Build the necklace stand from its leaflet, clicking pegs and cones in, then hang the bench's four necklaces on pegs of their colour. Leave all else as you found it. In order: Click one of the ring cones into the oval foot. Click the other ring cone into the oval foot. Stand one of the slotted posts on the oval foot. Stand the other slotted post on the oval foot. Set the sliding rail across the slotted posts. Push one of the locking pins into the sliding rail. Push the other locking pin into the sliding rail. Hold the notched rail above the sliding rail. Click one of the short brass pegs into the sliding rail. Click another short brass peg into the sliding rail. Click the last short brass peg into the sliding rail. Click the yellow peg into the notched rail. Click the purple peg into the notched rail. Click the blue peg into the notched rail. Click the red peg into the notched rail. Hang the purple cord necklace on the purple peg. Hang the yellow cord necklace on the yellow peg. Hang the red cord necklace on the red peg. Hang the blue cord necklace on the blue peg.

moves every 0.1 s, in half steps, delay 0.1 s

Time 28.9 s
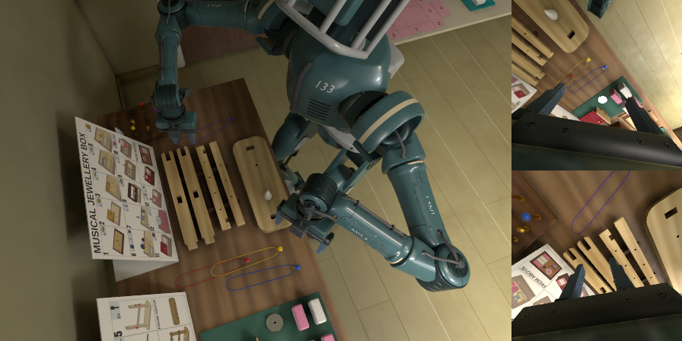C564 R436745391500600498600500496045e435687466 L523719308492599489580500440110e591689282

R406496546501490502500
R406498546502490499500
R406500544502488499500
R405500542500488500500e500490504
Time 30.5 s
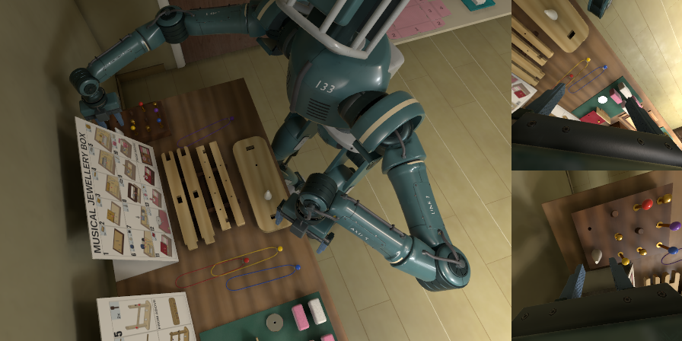C564 R376753410500600500595500531045e435689456 L523719308492599489580500440110e591689282

hold
R502518499
R502538499
R499546498
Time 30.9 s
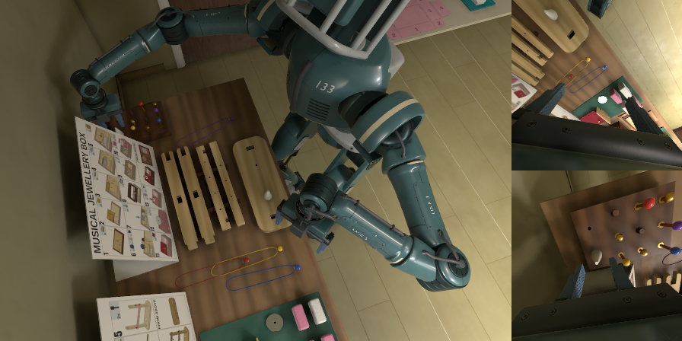C564 R376757409500600500595500532045e435691455 L523719308492599489580500440110e591689282

R499542498500500500460
R501536497500500500460
R500528500500500500460
R500516500500500500465
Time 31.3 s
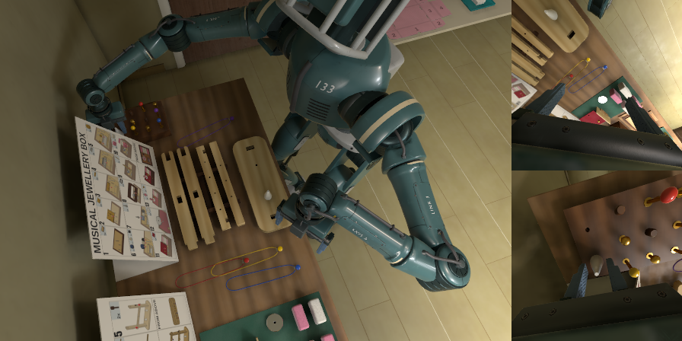C564 R376764409500600500595500532031e435694453 L523719308492599489580500440110e591689282

hold
hold
R500502500
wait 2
R500478500
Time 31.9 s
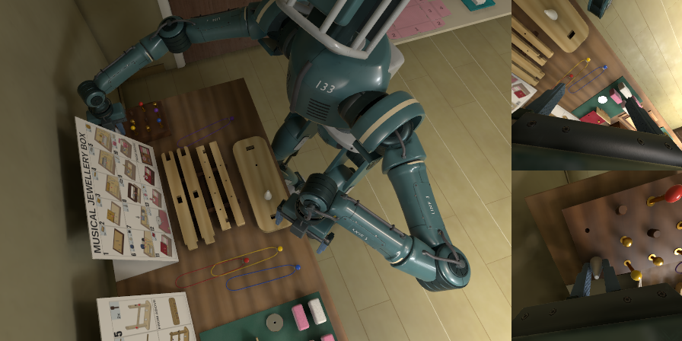C564 R376765409500600500595500532022e435695453 L523719308492599489580500440110e591689282

R503452501
R507432506
R516428513
R535424518e503460563
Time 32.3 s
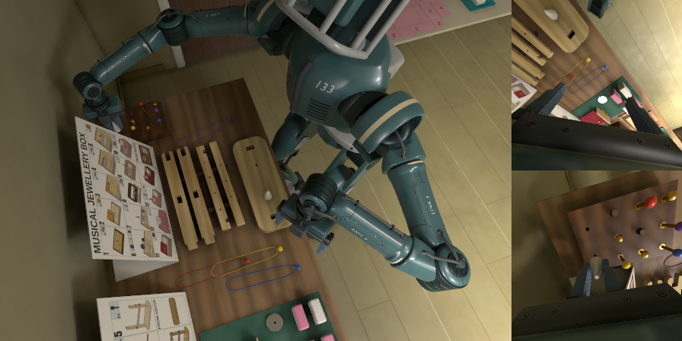C564 R377755410500600500595500531022e435691457 L523719308492599489580500440110e591689282

R557426518e508460574
R581446509
R597474496
R603496483
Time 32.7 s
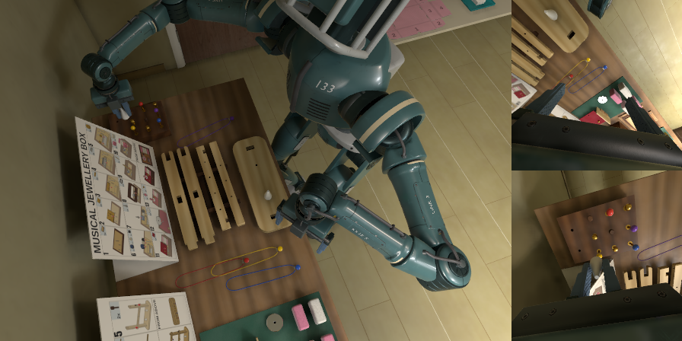C564 R394741412499600500595501531022e437684474 L523719308492599489580500440110e591689282

R604508474
R604516470
R603518466e501502502
R600516465
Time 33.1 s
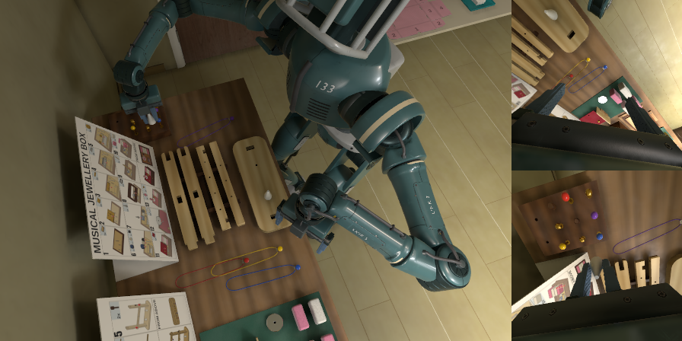C564 R413743407500600500595500531022e438685479 L523719308492599489580500440110e591689282

R600516465
R600516465
R600514465502500499500
R600514465
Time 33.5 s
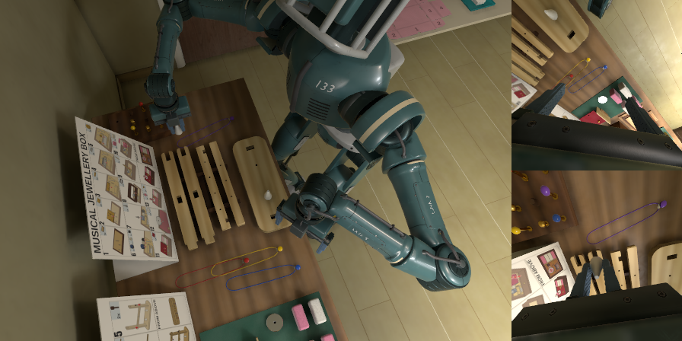C564 R435746400500600500595500531022e438686476 L523719308492599489580500440110e591689282

R600512465
R601512467e490510448
R602510468e491506439
R600508471
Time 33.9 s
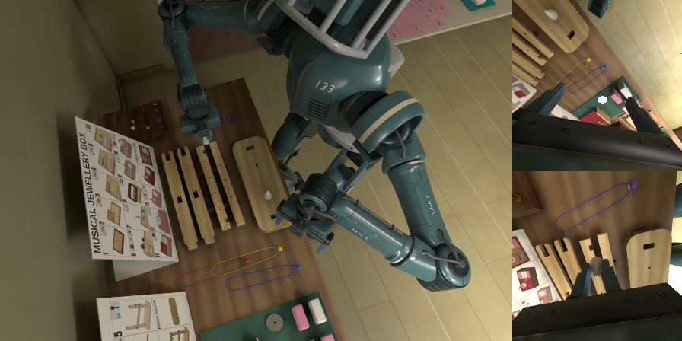C564 R460749391500600500595500531022e435689462 L523719308492599489580500440110e591689282

R600508471
R601508473500500500500
R601506473
R597506474
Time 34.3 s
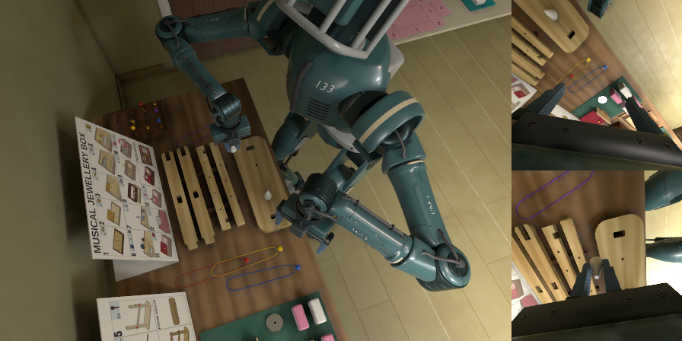C564 R482751385500600500595500531022e436693444 L523719308492599489580500440110e591689282

R588510478
R557522486
R526534494
R506524498
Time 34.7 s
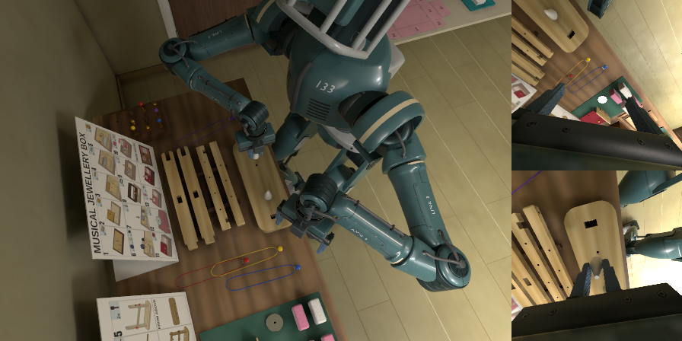C564 R496754382500600500595500532022e439697433 L523719308492599489580500440110e591689282

hold
R500500500
R500500500
R498504501
R499520503498500501500
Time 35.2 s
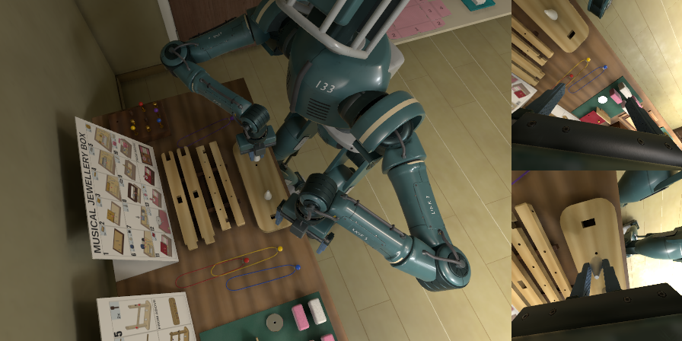C564 R496757382500600500595500531022e439699432 L523719308492599489580500440110e591689282

R498536507497500499500
R498538505497500499500
R498530501
R500522496
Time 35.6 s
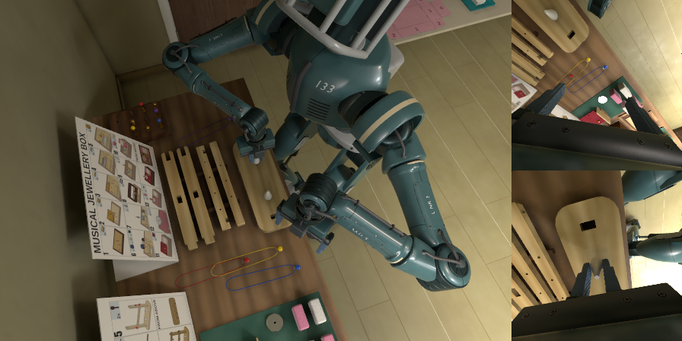C564 R495764383500600498595500531022e440703435 L523719308492599489580500440110e591689282

R502520493
R502522493
R500526496
R498528501
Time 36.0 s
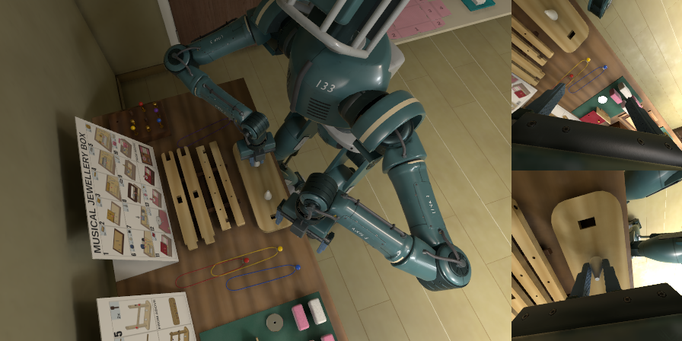C564 R496766382500600498595500532022e440704434 L523718308492599489580500440110e591689282

hold
hold
R496508510
R496490510e496486500
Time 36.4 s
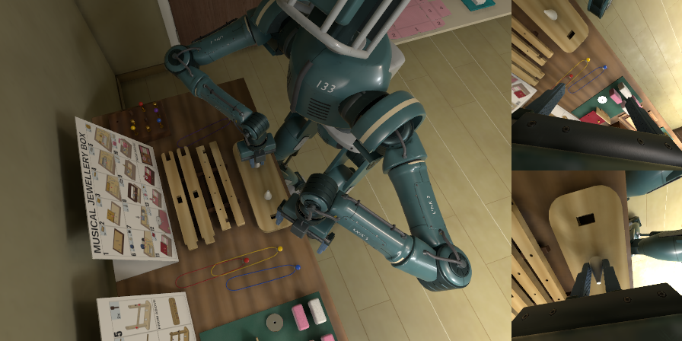C564 R496766381501600497595500532022e440704434 L523719308492599489580500440110e591689282

R497468508
R501452502
R502456499
R500466500
